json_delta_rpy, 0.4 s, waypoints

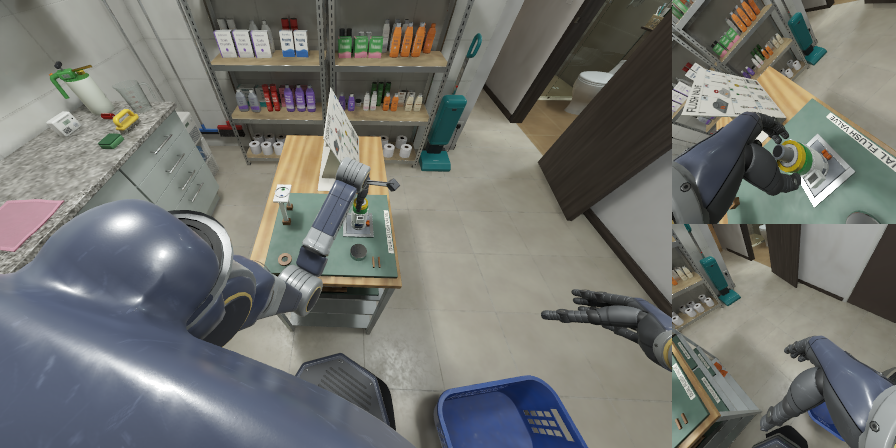R 436 -262 300, 17 57 -80, 79 -57 -23, 96, tips 15 -12 123, 21 106 124, 4 106 125, -13 107 122, -28 104 102. L 587 241 159, 0 -1 -100, -95 -31 1, 57, tips 15 -11 124, 24 -83 126, 6 -82 126, -10 -40 66, -21 -39 59. Head 32 53. Camera 102 32 728, 50 32 -80, 53 -85 -1

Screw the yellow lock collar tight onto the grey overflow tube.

{"right": {"position": {"x": 0.3, "y": 0.2, "z": -0.1}}, "left": {"position": {"x": 1.1, "y": 0.1, "z": 0.2}, "rotation": {"roll": 0.4, "pitch": 0.1, "yaw": 48.5}, "thumb": {"thumb_x": 0.2, "thumb_y": -0.2, "thumb_z": 0.0}, "index": {"index_x": 0.0, "index_y": 0.2, "index_z": 0.0}, "middle": {"middle_x": -0.2, "middle_y": 0.2, "middle_z": 0.0}, "ring": {"ring_x": -0.1, "ring_y": -0.1, "ring_z": -0.2}, "little": {"little_x": 0.4, "little_y": 0.0, "little_z": 0.7}}}
